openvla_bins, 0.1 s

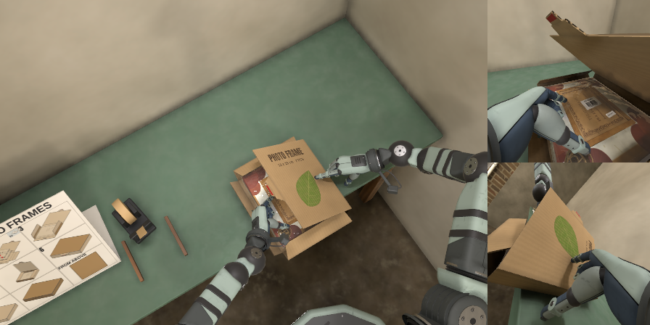R 252 50 1319, -45 46 76, -89 -19 -41, 63, tips 12 -11 103, 13 93 102, 6 36 62, -8 34 55. L 101 137 1301, 69 -11 72, 48 81 -34, 54, tips 6 4 104, 11 -88 104, 5 -37 62, -8 -33 56. Base. Camera 2099, -6 -35 -93

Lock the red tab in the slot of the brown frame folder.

128 128 128 128 128 128 188 128 128 128 128 127 129 128 128 128 128 128 128 117 138 124 132 125 126 180 131 131 128 129 127 128 128 128 128 128 128 128 128 128 128
